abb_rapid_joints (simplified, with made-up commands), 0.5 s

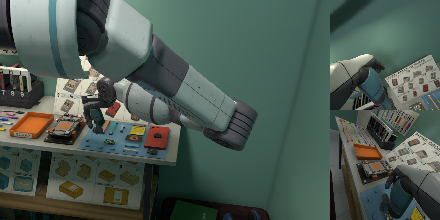R joints 39 50 -56 116 35 -56 26, 553 -129 51, 0 0 -100, 83 55 0, 9, tips 24 37 133, 26 79 135, 9 54 93. L joints 88 23 -55 101 47 -105 58, 726 -4 509, 0 -1 -100, -100 0 0, 119, tips 22 14 152, 30 -130 154, 6 -130 154. Torso joints 552. Camera -634 -375 707, 91 -1 -42, 2 -100 7
T_ROB_R: MoveAbsJ [39.1,49.6,-56.0,116.3,35.0,-55.6,26.4], v10, fine, tool0;
T_ROB_R: g_MoveTo 8.9;
T_ROB_R: Set_thumb [24.0,37.3,133.4];
T_ROB_R: Set_index [26.3,79.0,135.4];
T_ROB_R: Set_middle [8.6,54.3,92.9];
T_ROB_L: MoveAbsJ [88.5,22.9,-55.2,101.0,47.2,-105.0,58.0], v10, fine, tool0;
T_ROB_L: g_MoveTo 119.0;
T_ROB_L: Set_thumb [21.5,13.5,151.9];
T_ROB_L: Set_index [29.9,-129.7,153.6];
T_ROB_L: Set_middle [5.8,-130.2,154.5];
Set_torso [552.0];

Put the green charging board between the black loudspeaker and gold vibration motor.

T_ROB_R: MoveAbsJ [27.8,46.1,-46.4,120.4,11.5,-75.9,61.0], v150, fine, tool0;
T_ROB_R: g_MoveTo 9.4;
T_ROB_R: Set_thumb [24.2,36.8,133.4];
T_ROB_R: Set_middle [8.6,54.3,93.0];
T_ROB_L: MoveAbsJ [88.5,22.9,-55.3,101.0,47.2,-105.0,58.0], v10, fine, tool0;
